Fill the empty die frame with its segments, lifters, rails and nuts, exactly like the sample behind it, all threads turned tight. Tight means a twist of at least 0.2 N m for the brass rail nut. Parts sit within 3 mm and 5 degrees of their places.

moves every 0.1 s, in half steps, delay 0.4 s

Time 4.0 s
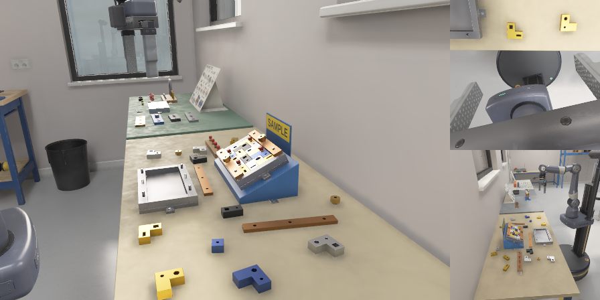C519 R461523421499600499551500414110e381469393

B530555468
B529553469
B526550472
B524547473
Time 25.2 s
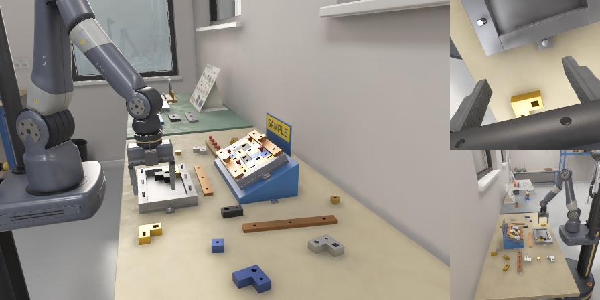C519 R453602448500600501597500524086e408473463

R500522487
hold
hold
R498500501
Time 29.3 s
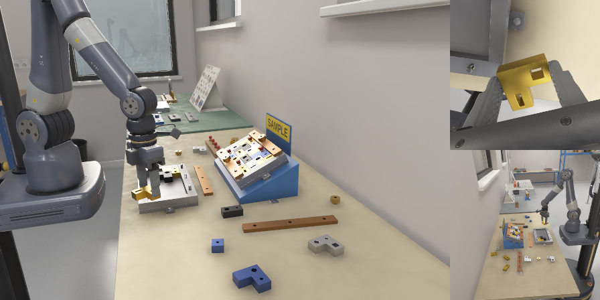C519 R450601451500600500559500419055e405472464

R490498567503590500500
R489500568503588500500
R490500570503586500500
R491502569503582500500
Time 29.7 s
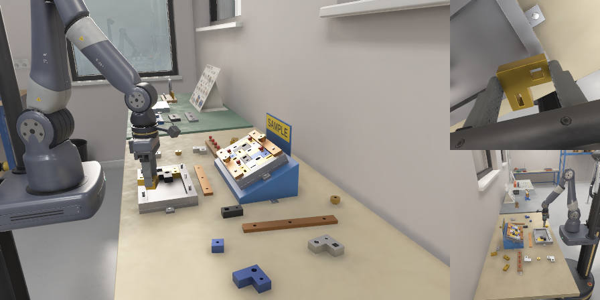C519 R448600466500600499492499400055e402471469

R492508566502578499500
R491516562500572500500
R494528539501552502500
R498532517503530500500
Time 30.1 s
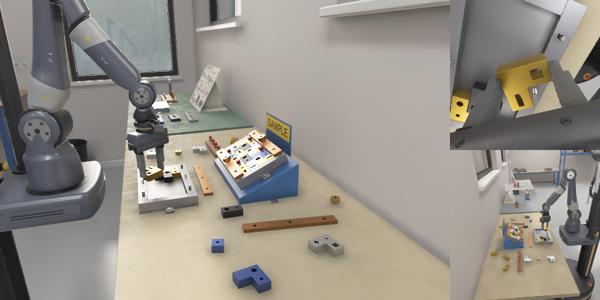C519 R445601481500600500432500427055e401471474

R500522503502514499500
R500506500
hold
hold
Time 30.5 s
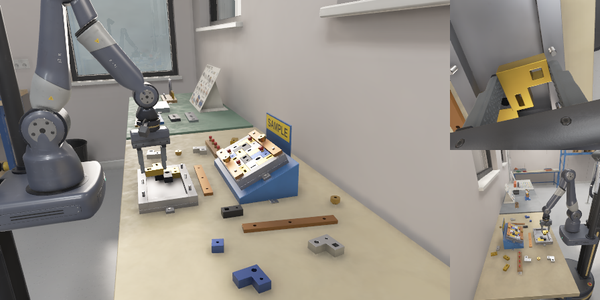C519 R443605493500600499405499469055e405472480

hold
hold
R500498497
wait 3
R499500498
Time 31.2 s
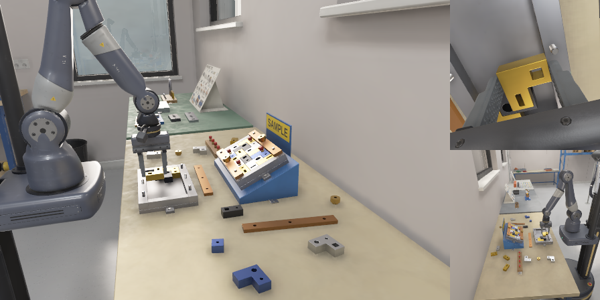C519 R443608493500600500403500474055e408473481

R499502498500502500500
R500506500
R500510500
R500512500
R498514501
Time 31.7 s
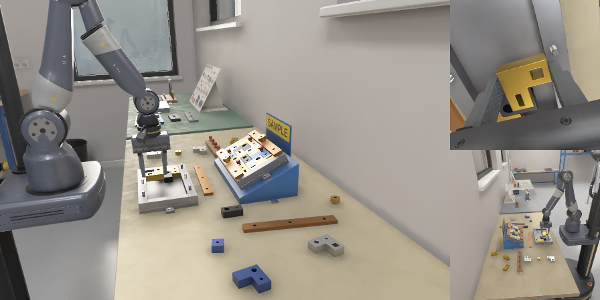C519 R443608493500600500403500475055e408473481

R498512501
R498506501
hold
R499500498
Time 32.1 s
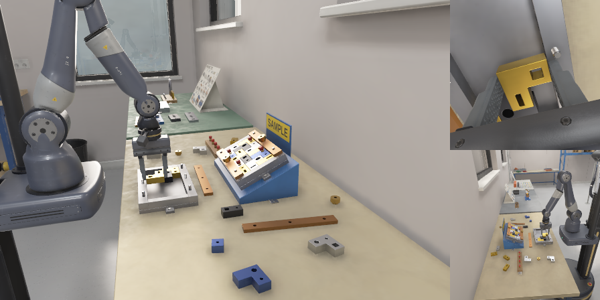C519 R444611493500600499403500475055e411474482

hold
hold
R499502498502500499510
R500502500502500499505
hold
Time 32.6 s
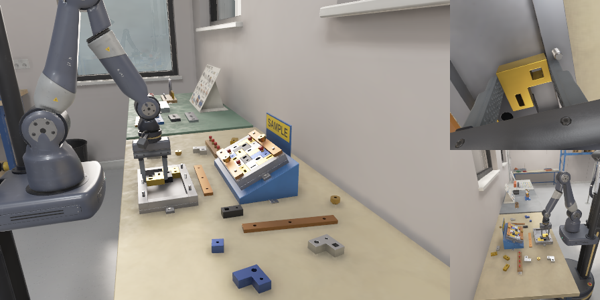C519 R443612494500600499403500475055e413475483

hold
hold
hold
R502476506500492500525
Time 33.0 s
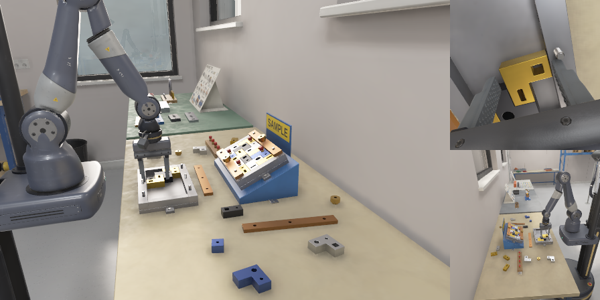C519 R444612494500600500403500475061e413475483

R507452522500484500500
R522454563502470499500
R539472603502460499500
R547488627500452500500
R549496633500448500500
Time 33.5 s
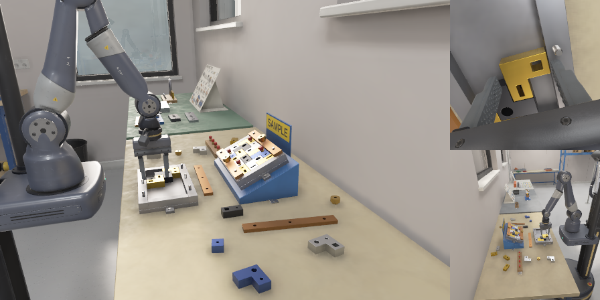C519 R444609495500600500404499471065e411475482

R549500633500446500500
R550500630501444502500
R551500632503442500500
R550500630502444499500
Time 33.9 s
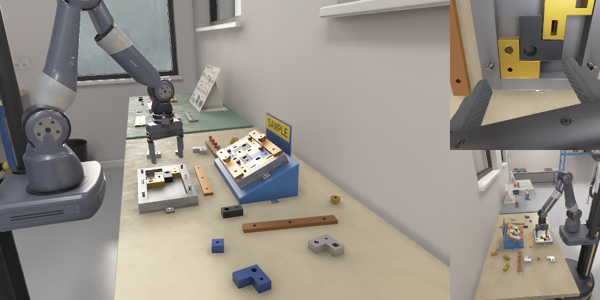C519 R452603517500600499418500443086e410475489

R549502628502444499500
R549504628502444499500
R542510613502446499500
R535518594503448500500
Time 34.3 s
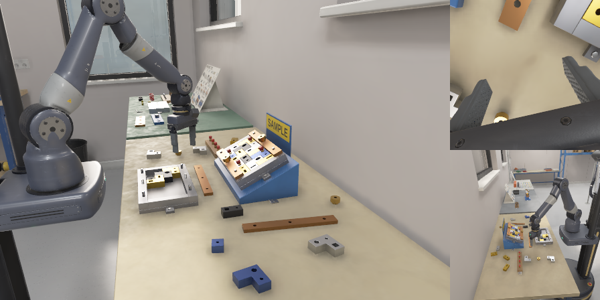C519 R463603546500600499448499414086e418484504

R524526562503452500500
R514528529502460499500
R504518509502476499500
hold
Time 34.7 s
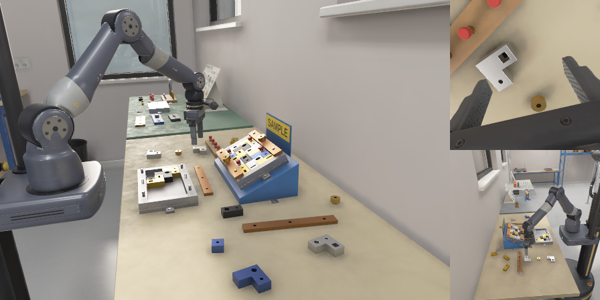C519 R473605573500600499487499401086e425497520

R499500498500498500500
hold
hold
hold
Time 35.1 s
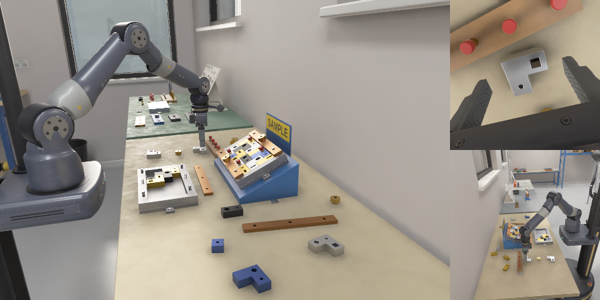C519 R475610579500600500512500401086e428505526

hold
R498496497
hold
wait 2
R499518496500500500486
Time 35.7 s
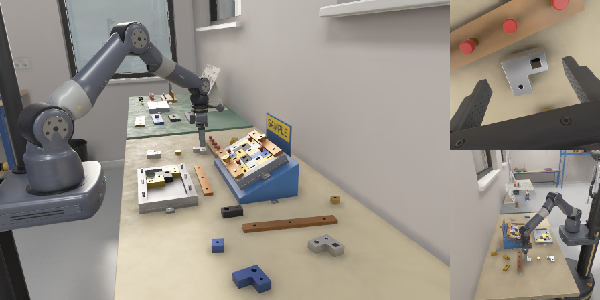C519 R475610579500600500512500401086e428506526

R499536496502502499480
R499534498
R499520498500500500500
hold
R498500497
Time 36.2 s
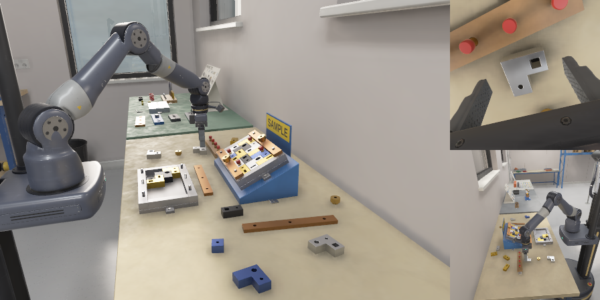C519 R475612579500600500512500401086e429506526

R498498497500500500460
R499498498500500500460
R499498498500500500460
R499498498502500499490
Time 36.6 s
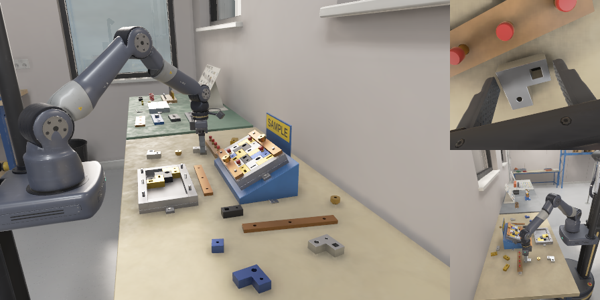C519 R475617579500600500511500401066e430509528

R499498498500500500490
R499498498500500500490
hold
hold
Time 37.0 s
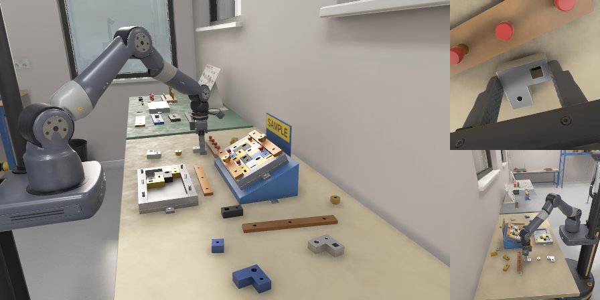C519 R475617579500600500511500401055e430509528

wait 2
R498470494500510500500
R495442484500520500500
R488426447502534499500
R478432404500546500500
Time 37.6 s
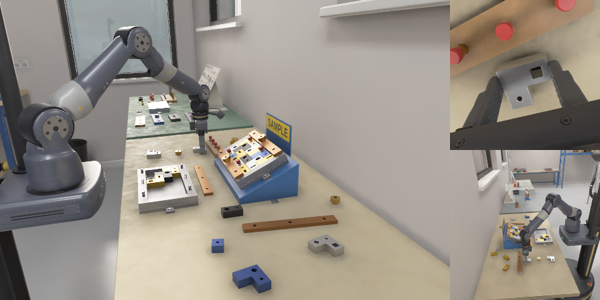C519 R475617579500600500511500401055e430508528

R473448378500554500500
R470470370500558500500
R468484364500560500500
R467492362500560503500
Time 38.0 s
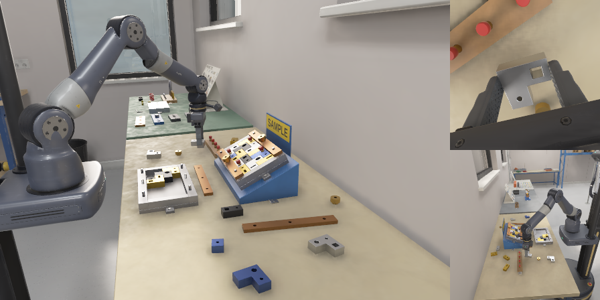C519 R473606571500600500492500400055e427501522

R469496361500562503500
R470496363500562500500
R469498366499560498500
R469500366498558501500
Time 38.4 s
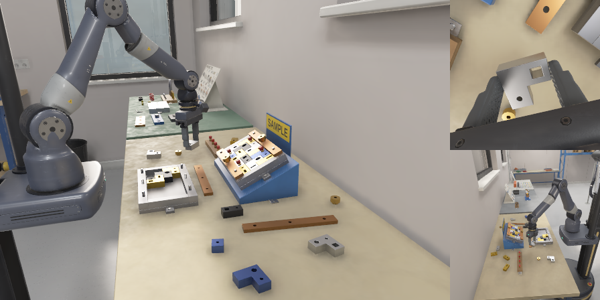C519 R467600543501600500450501413055e420485505

R474508382498554501500
R480518403500548500500
R487528442500534500500
R495532476500520500500
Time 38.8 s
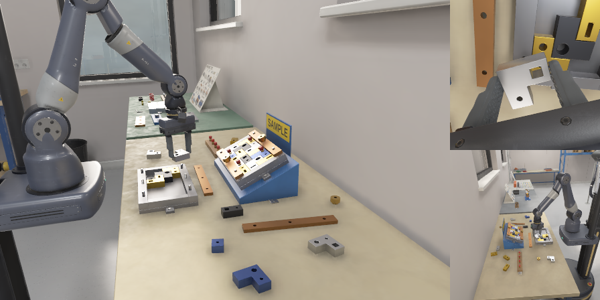C519 R460600513500600500417501444055e414477490

R499522496497510500500
hold
hold
hold
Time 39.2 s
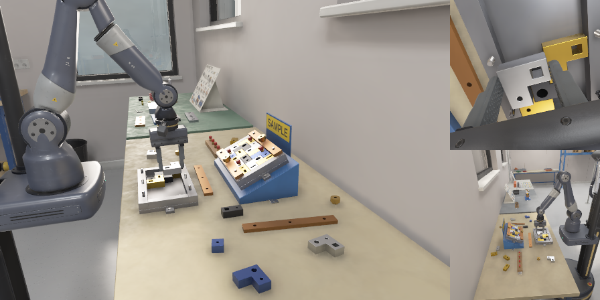C519 R457605497500600501404500472055e413475482

hold
hold
R502498499
hold
R500498500
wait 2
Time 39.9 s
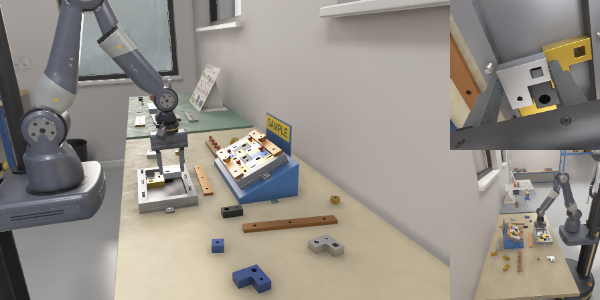C519 R457607497500600499403500475055e415476483

hold
R499500498
R500502500
R500506500
R499510498
R499514498
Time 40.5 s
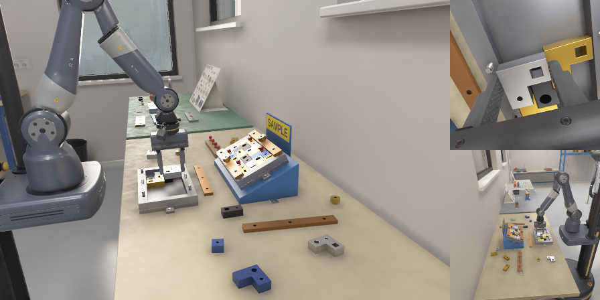C519 R457607497500600499403500475055e415476483

R498516501
R498512501
R498506501
hold
